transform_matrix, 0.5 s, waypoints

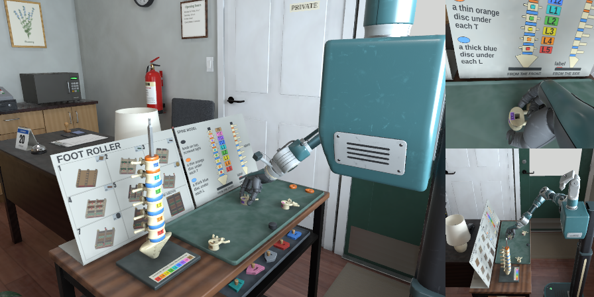R 533 -295 25, 20 39 -90, 89 -47 0, 27, tips 15 18 124, 15 76 125, 6 43 74, -10 40 66, -22 39 59. Base. Camera -90 606 522, 61 -75 -27, -78 -63 -1
matrix: 0.418 0.885 0.204 0.533 0.793 -0.465 0.393 -0.295 0.443 -0.002 -0.897 0.025; gripper: 0.027; thumb: 0.015 0.018 0.124; index: 0.015 0.076 0.125; middle: 0.006 0.043 0.074; ring: -0.010 0.040 0.066; little: -0.022 0.039 0.059
base: 0.000 0.000 0.000

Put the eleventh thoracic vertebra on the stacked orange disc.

matrix: 0.418 0.885 0.205 0.534 0.794 -0.466 0.392 -0.295 0.442 -0.001 -0.897 0.025; gripper: 0.019; thumb: 0.015 0.024 0.124; index: 0.015 0.071 0.125; ring: -0.010 0.040 0.065; little: -0.021 0.038 0.060
